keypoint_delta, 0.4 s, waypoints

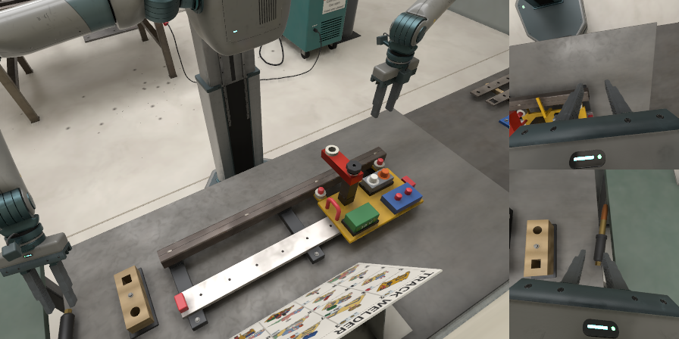R -498 749 249, 16 86 -48, -96 1 -29, 40. L 374 657 803, 0 100 0, 88 0 47, 50. Base. Camera 835, -4 76 65, 100 5 0

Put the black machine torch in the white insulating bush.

R485519493498500496498498496 L500500500 B500500500
